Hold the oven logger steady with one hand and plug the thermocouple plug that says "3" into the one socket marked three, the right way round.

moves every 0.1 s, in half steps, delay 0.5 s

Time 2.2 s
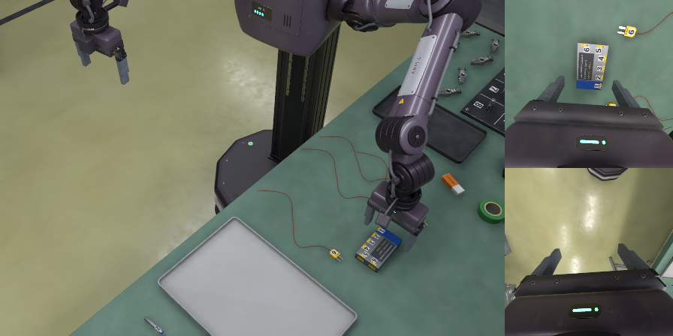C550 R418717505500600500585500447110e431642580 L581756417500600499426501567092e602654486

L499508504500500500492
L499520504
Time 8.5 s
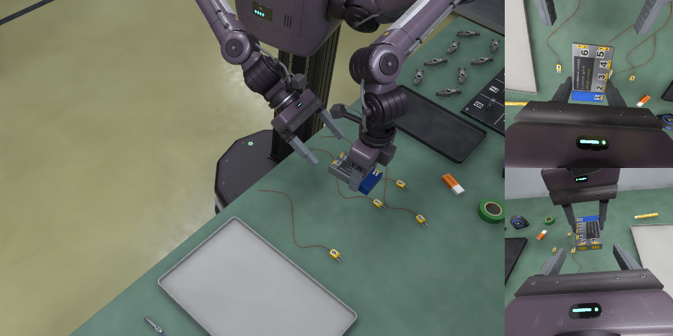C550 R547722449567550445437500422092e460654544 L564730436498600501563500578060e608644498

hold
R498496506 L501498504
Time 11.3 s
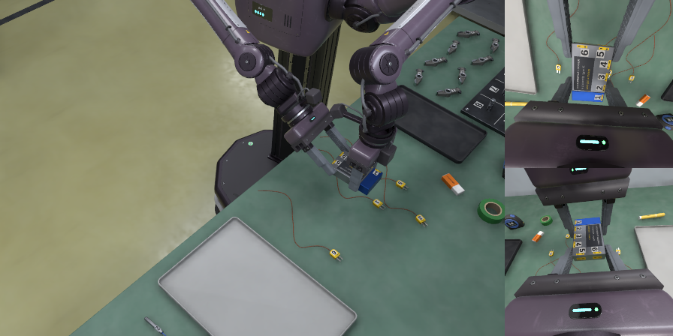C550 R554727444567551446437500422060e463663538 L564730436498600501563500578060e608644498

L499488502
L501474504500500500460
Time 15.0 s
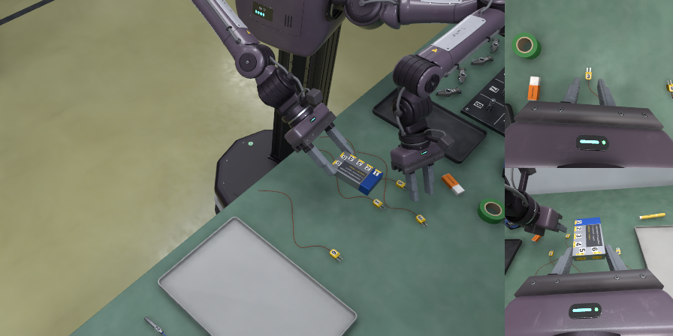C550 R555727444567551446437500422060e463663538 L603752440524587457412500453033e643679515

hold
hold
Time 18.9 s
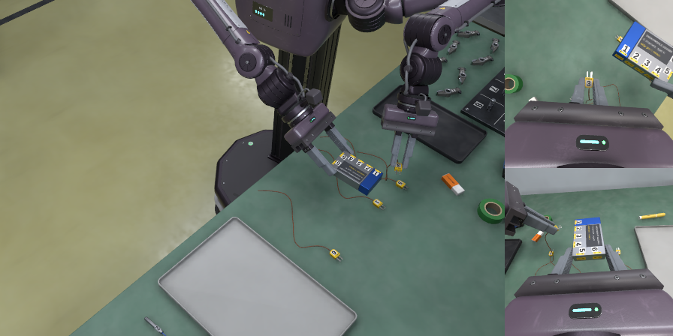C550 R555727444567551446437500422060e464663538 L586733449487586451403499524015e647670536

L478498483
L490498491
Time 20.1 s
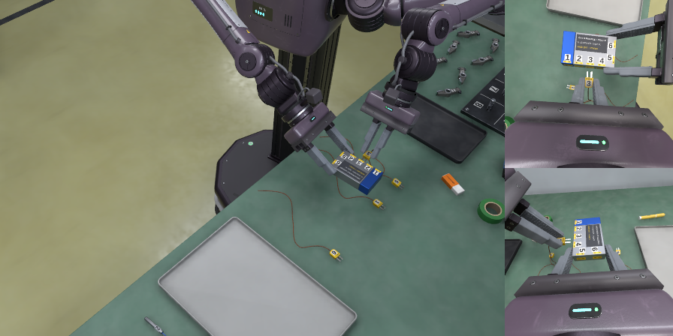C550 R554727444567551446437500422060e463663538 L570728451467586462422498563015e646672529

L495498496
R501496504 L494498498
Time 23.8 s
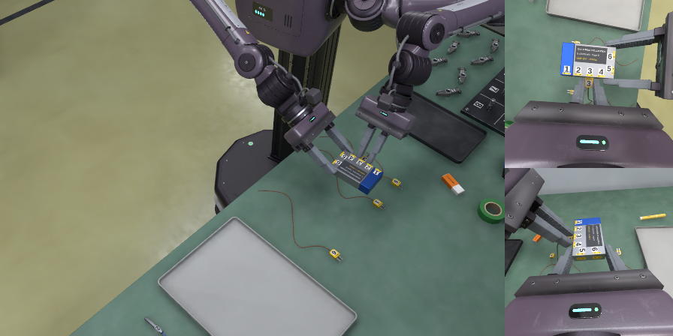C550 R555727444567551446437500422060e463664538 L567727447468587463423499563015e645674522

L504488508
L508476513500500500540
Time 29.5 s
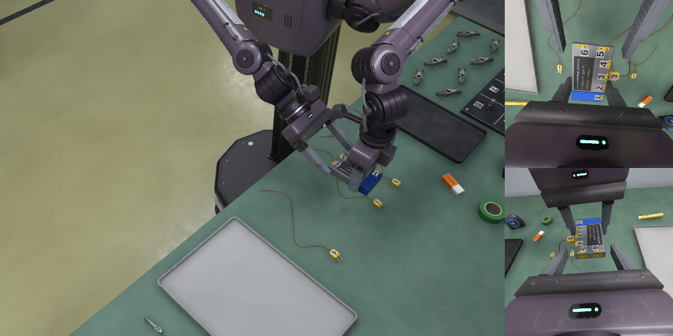C550 R552726446566551446437500423082e461661539 L564730435497600499563502577060e608642499

R496496505 L503466497501450498500
L504464495501446498500
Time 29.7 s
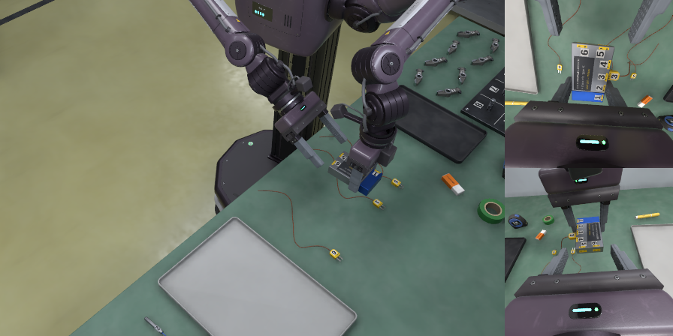C550 R547721450566551445437500423082e454657544 L564730435497600500562502578060e608642499

L504464495502444501500
L503462497502444501500
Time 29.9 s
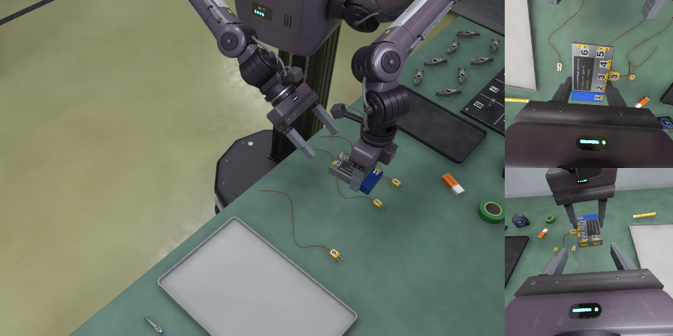C550 R544719452566551445437500423082e452656546 L565729435497600499558502582060e608642499

L503462497501444498500
L503462497501444498500e470484501
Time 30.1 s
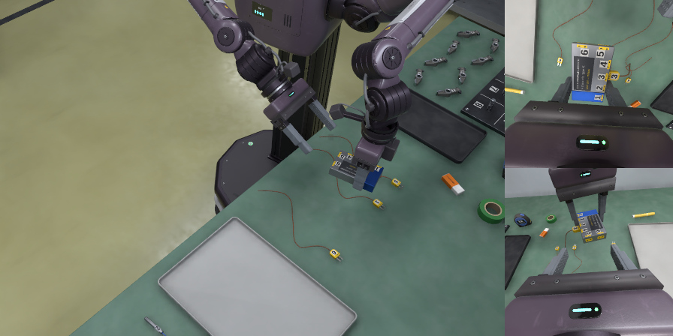C550 R543718454566551446437500423082e451655547 L565726435498600499544502590060e608642499

L503464497500444500500e470482503
L504462495500444500500e471486499
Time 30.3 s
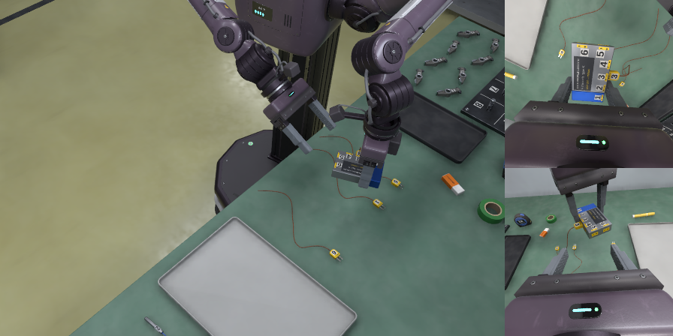C550 R543718454566551446437500423082e451655547 L566722433499600499519501598060e606641499

L504462495500444500500e466484500
L507478492501444498500e473492494
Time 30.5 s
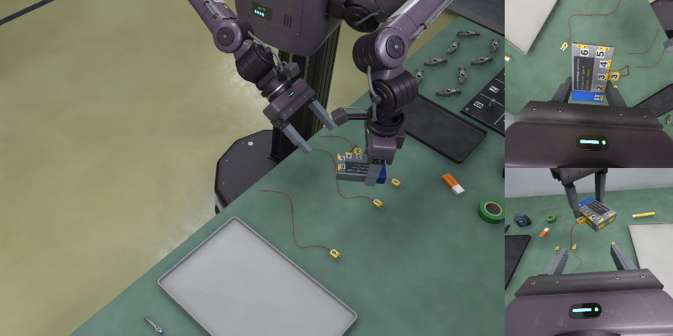C550 R543718454566551446437500423082e451655547 L566719433498600499503501600060e606641499

R499498504 L512502489501444498500e486506483
L517538484502456501500e501520477
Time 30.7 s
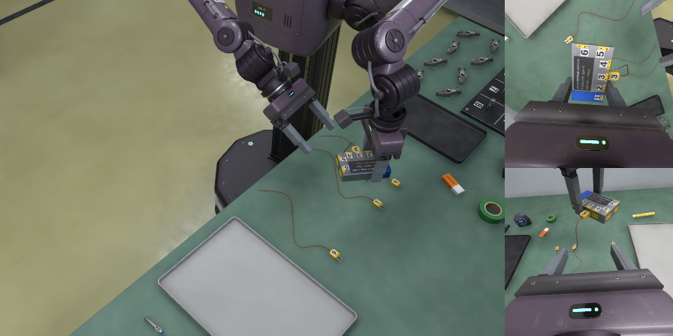C550 R543718454566551446437500423082e451655547 L566714432500600500476500597060e602638500

L522572482500476500500
L524592482500492500500
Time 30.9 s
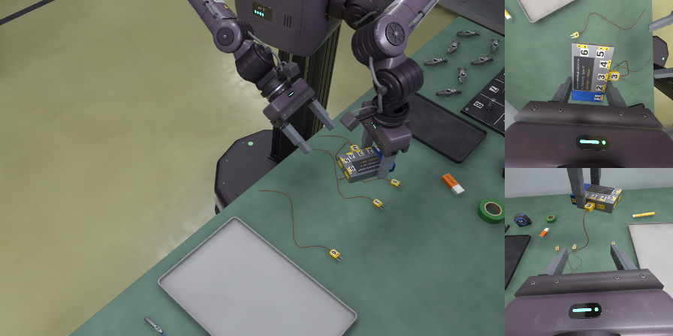C550 R543718454566551446437500423082e451655547 L567710431500600500456500590060e599637501

L522596482
L522596484
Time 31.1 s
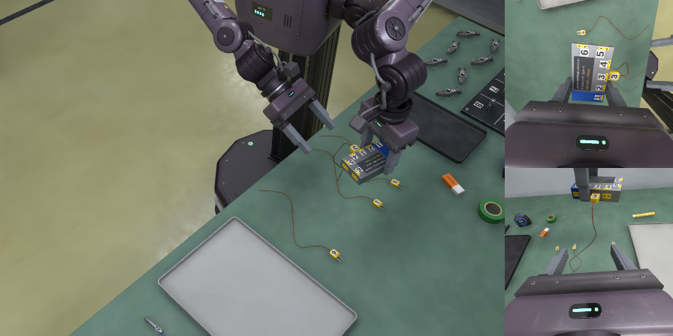C550 R543718454566551446437500423082e451655547 L568709430501600500437500578060e598637500

L519594485
L520594483
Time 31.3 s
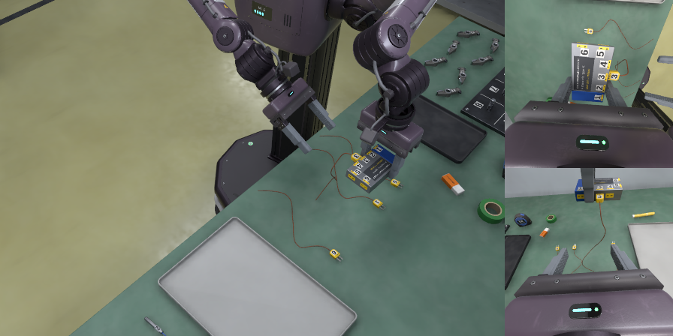C550 R543718454566551446437500423082e451655547 L570714427501600501427500568060e600640497

L522594484
L519584485
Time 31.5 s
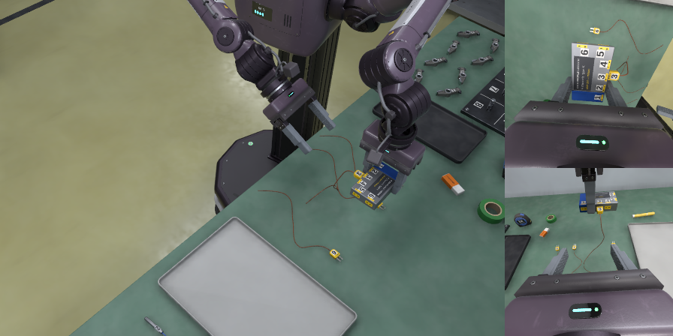C550 R543718454566551446437500423082e451655547 L573726425501600501425499567060e603645493

L516568490497500501500
L510550495
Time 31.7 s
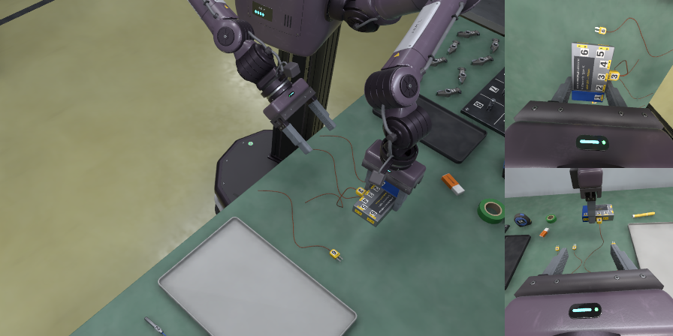C550 R543718454566551446437500423082e451655547 L575737423501600501425499567060e605650490

L504538499
L500528500
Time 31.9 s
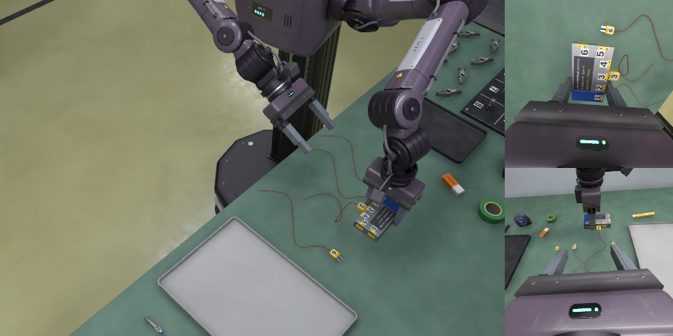C550 R543718454566551446437500423082e451655547 L577748420501600501425500567060e605655487

L499522502
L499514504
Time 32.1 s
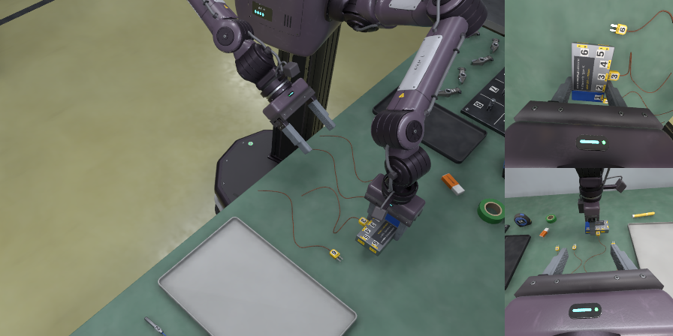C550 R543718454566551446437500423082e451655547 L579755419501600502425499567060e605657485

hold
hold
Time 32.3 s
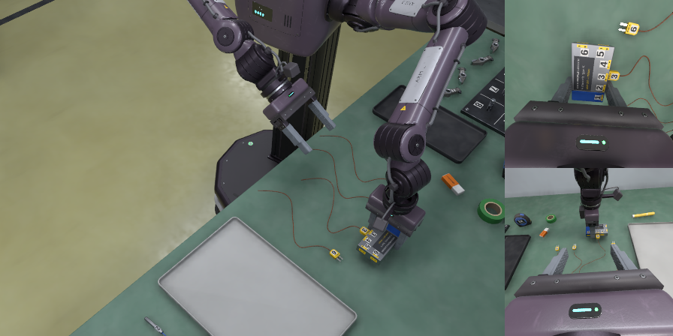C550 R543718454566551446437500423082e451655547 L581761418500600501425499566060e606660484

hold
L501498504500500500524
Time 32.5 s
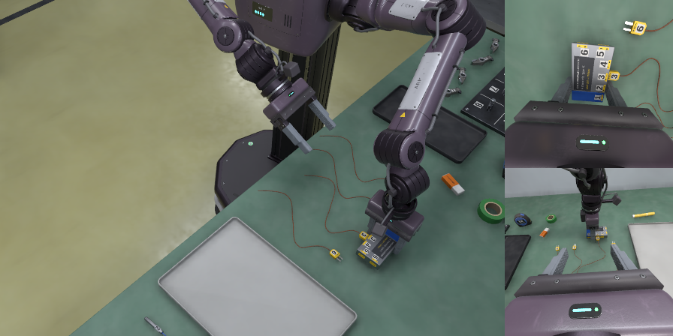C550 R543718454566551446437500423082e451655547 L581766418500600501425500567060e606663483

hold
hold
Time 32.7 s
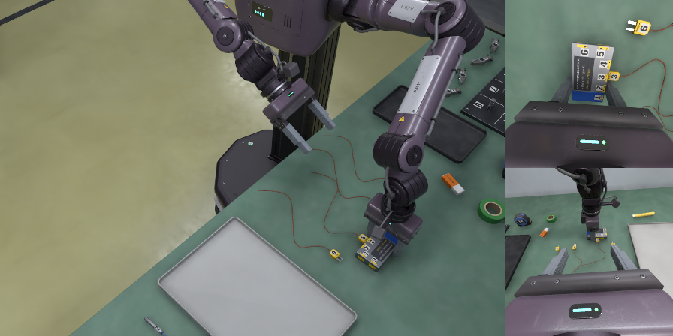C550 R543718454566551446437500423082e451655547 L581767418500600500425500566060e606663482

hold
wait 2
L499496502
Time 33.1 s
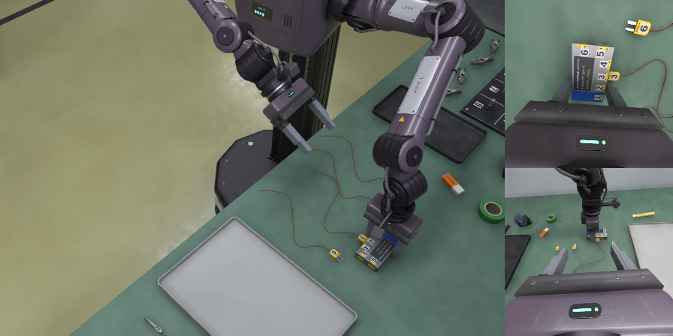C550 R543718454566551446437500423082e451655547 L581767418500600500425500567060e606663482

L499486502
L499470502
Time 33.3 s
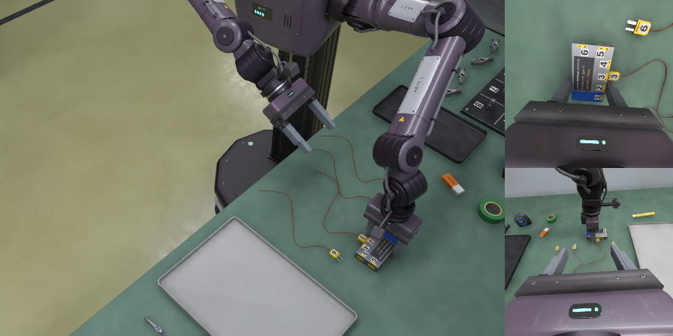C550 R543718454566551446437500423082e451655547 L581767418500600501425500567076e606663482

L499446504
L501426504
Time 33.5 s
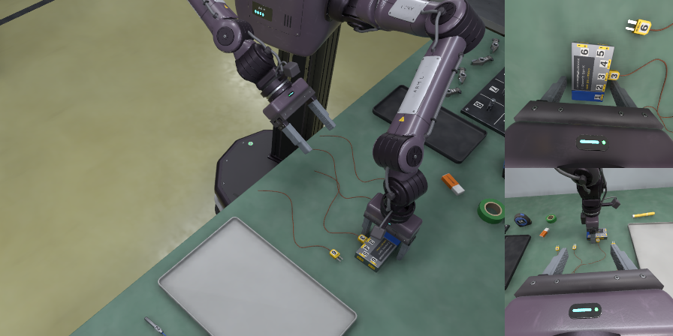C550 R543718454566551446437500423082e451655547 L581767418500600501425500567084e606663482

L499418504
L499422504
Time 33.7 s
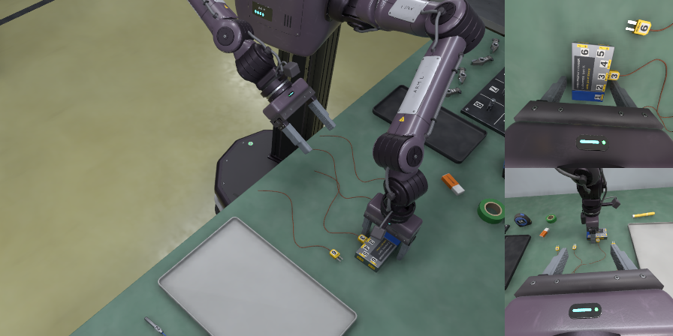C550 R543718454566551446437500423082e451655547 L581767418500600501425500567084e606663482

L501440503
L499462502
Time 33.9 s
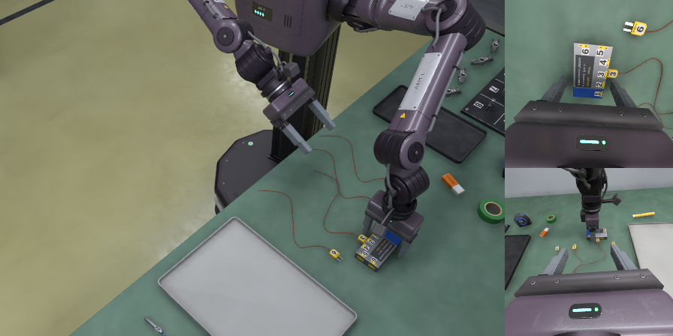C550 R543718454566551446437500423082e451655547 L581763418500600501425500567084e606662483

L499484502
L499494502
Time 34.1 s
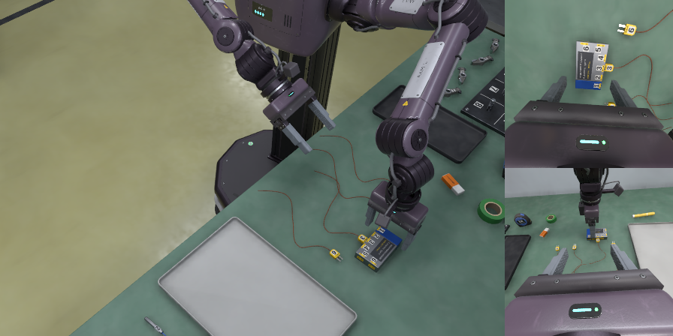C550 R543718454566551446437500423082e451655547 L581755418500600500425500567084e606659485

hold
hold
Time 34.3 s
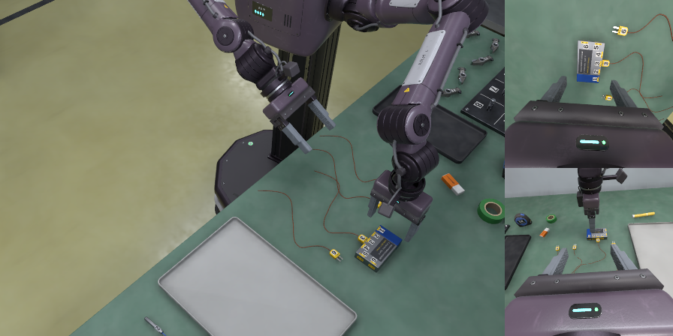C550 R543718454566551446437500423082e451655547 L581745418500600500425500567084e605654488

hold
hold
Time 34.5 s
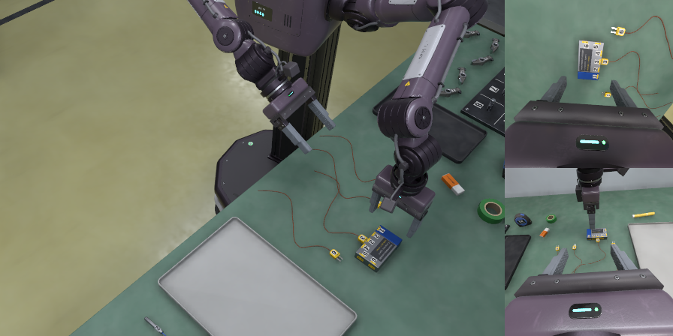C550 R543718454566551446437500423082e451655547 L581744418500600501425500567084e605653488

hold
hold
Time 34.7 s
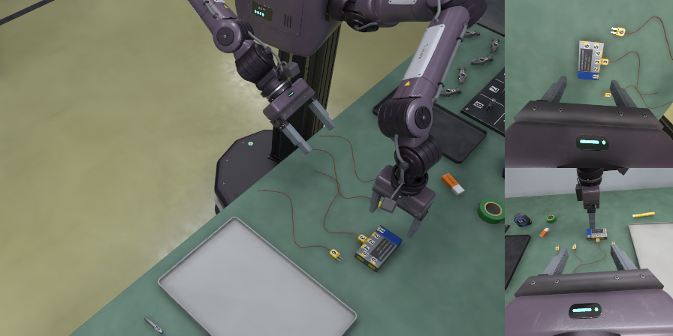C550 R543718454566551446437500423082e451655547 L581744418500600501425500567084e605653488

hold
hold
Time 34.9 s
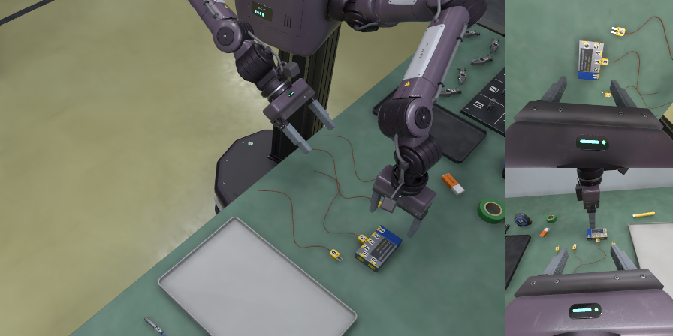C550 R543718454566551446437500423082e451655547 L581744418500600501425500567084e605653488

hold
hold
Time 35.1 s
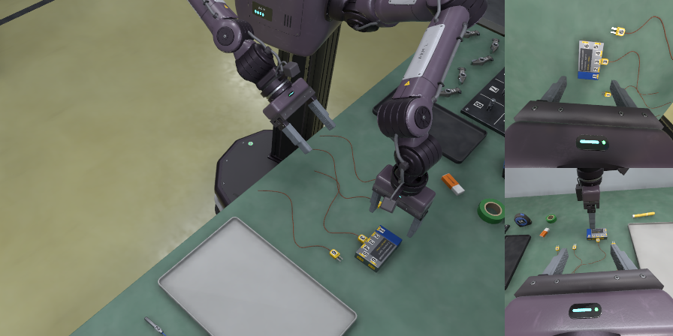C550 R543718454566551446437500423082e451655547 L581744418500600501425500567084e605653488

hold
hold
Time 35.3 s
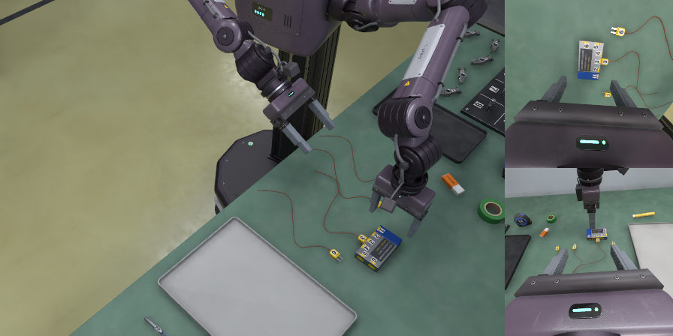C550 R543718454566551446437500423082e451655547 L581744418500600501425500567084e605653488

done
